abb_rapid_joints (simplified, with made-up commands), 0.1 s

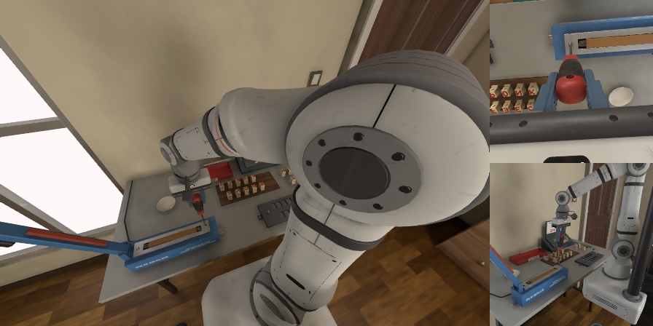R joints -30 -4 128 0 56 -152, 355 169 262, 1 1 -100, -3 100 1, 31. Torso joints 486. Base. Camera 2 123 724, 70 -24 -67, -33 -94 0
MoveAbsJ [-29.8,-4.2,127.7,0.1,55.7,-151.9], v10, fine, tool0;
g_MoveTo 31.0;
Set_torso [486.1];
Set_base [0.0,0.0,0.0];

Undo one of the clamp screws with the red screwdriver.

MoveAbsJ [-29.6,-4.0,127.6,0.2,56.0,-122.6], v10, fine, tool0;
g_MoveTo 0.0;
Set_base [0.2,0.0,0.0];
